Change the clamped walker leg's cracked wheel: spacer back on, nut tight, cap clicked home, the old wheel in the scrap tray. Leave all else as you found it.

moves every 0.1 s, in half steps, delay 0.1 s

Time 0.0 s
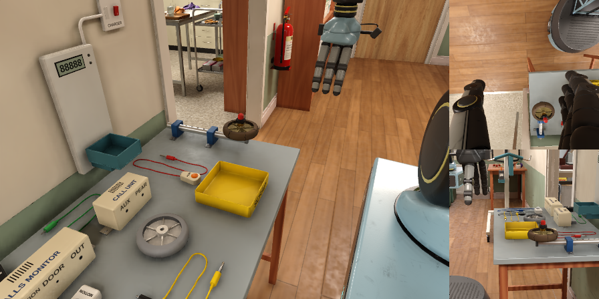C532 R583576472500600500452500412153t500408676i530590678m500590678r470590678e597440378

hold
Ri500503499r500503499
Ri500513494r500513494
Ri500520490r500520490
Ri500527483r500527483
Ri500521485r500521485
Ri500513489r500513489
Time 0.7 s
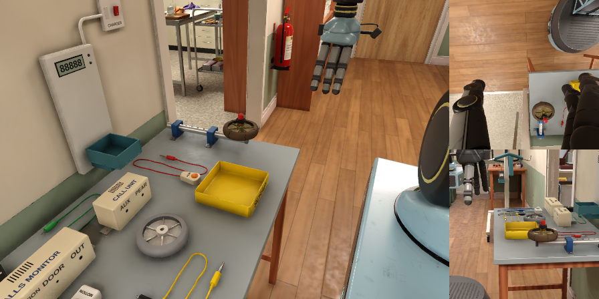C532 R583576472500600500452500412153t500407676i530618663m500590678r470618663e597440378

Ri500507494r500507494
hold
hold
R491502500500504500500t500504500m500497500
R479504502500508500500t500507500m500493500
R466506503499518498500t500510500m500490500
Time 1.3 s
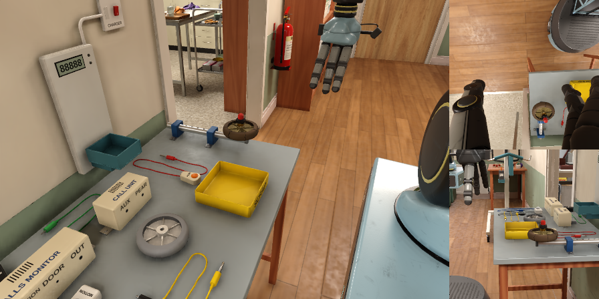C532 R582576472500600500451500413153t500410676i530625657m500588678r470625657e596440379

R460506504499528498500t500510499m500490499
R457506503500542500500t500509499m500490499
R459506502500556500500t500508500m500490500
R459506502500568500500t500507500m500490500
R457506503500578500500t500506500m500490500
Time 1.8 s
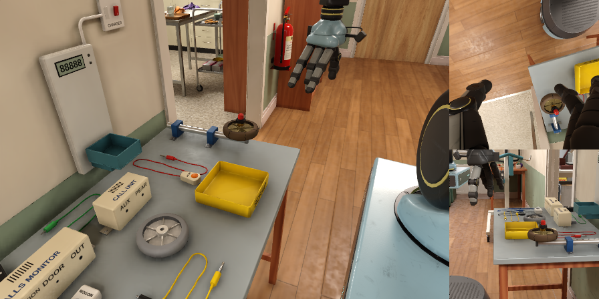C532 R572578472500600500424500435124t500424676i530625657m500571678r470625657e588440381

R457506503500586500500t500507500m500489500
R459506502500588500500t500507500m500489500
R460508504500588500500t500508499m500489500
R460508504500590500500t500509500m500489500
R460506504502590499500t500509500m500489500
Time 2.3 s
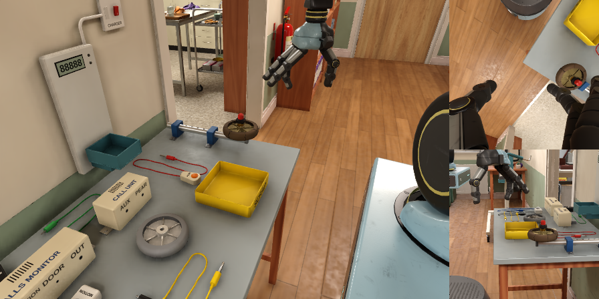C532 R562580473500600500400500503097t500434676i530625657m500554678r470625657e575440383

R459506502502590499500t500509500m500488500
R459506502500590500500t500509500m500488500
R459506502500590500500t500509500m500488500
R458506505500590500500t500509500m500489500
R457506503500588500500t500510500m500490500
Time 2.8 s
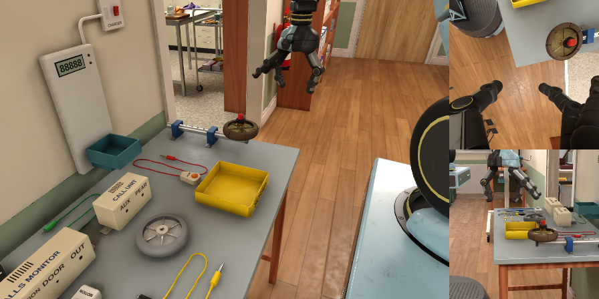C532 R552581474500600500432500574067t500446676i530625657m500537678r470625657e563441383

R459508502500588500500t500511500m500495500
R459508502500590500500t500511500m500496500
R459506502502590499500t500512500m500498500
R459506502501590497500t500512500
R460506504500590500500t500504499i500499501m500493499r500499501
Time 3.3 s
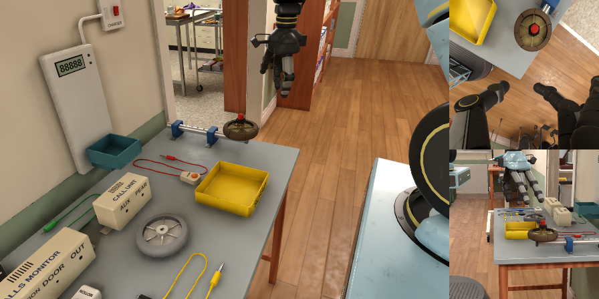C532 R541583474500600500504500600044t500462676i530625657m500529678r470625657e549444383

R458508505500590500500t500513496i500494505m500478493r500494505
R460508504500590500500t500503500i500500501m500501500r500500501
R458508500500588500500t500502501m500508502
R459506502502588499500e453514494
R459508502502590499500
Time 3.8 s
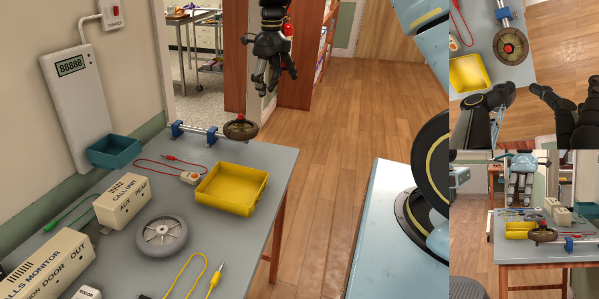C532 R531585475500600500573501568033t500469676i530623658m500525677r470623658e536447382

R460510504500586500500i500501499r500501499
R460512504500578500500
R461512503500566500500
R459514502500556500500
R461516503500542500500
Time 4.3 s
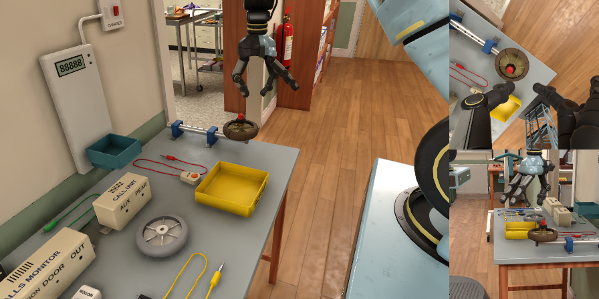C532 R521588476500600500600500507036t500469676i530624657m500528678r470624657e524453382

R463520502500530500500
R468526502502518499500
R468536502
R477540502
R487542502
